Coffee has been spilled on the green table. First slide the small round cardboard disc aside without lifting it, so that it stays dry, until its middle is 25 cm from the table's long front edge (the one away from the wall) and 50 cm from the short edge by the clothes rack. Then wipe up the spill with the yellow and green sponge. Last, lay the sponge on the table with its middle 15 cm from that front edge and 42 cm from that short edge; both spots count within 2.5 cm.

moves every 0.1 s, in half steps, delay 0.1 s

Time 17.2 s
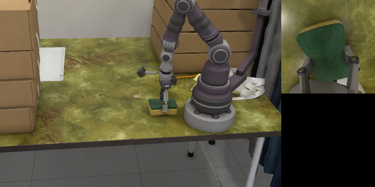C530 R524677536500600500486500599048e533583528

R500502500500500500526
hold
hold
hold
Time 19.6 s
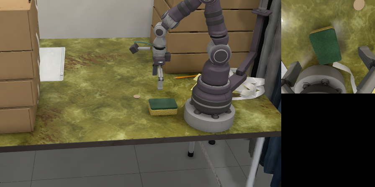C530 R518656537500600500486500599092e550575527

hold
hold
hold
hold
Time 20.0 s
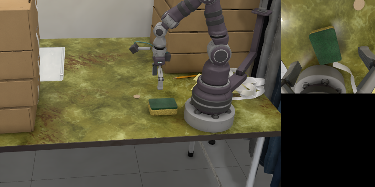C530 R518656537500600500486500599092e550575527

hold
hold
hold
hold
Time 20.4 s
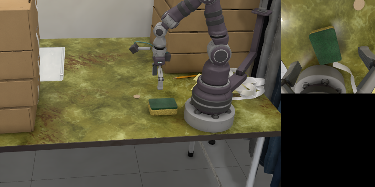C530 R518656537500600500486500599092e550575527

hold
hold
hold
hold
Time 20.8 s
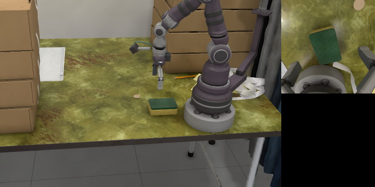C530 R518656537500600500486500599092e550575527

done
